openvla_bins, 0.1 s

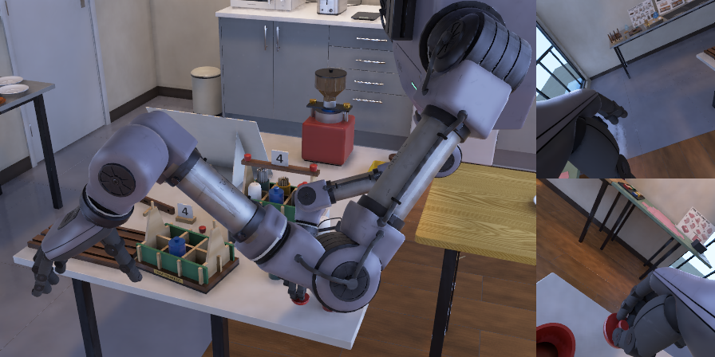R 81 278 1456, 0 90 45, -37 41 -83, 9, tips 16 35 123, 22 60 124, 5 58 125, -11 40 61, -27 38 55. L -243 133 836, 10 81 58, 98 1 -18, 96, tips 15 12 123, 26 -105 124, 5 -106 125, -16 -106 122, -40 -102 103. Base. Camera 966, -1 -90 -44

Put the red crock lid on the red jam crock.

140 116 127 128 128 128 0 128 128 128 128 128 128 128 128 128 128 128 128 128 128 128 128 128 128 128 128 128 255 128 128 128 128 128 128 128 128 128 128 128 128 128 128 128 128 128 128
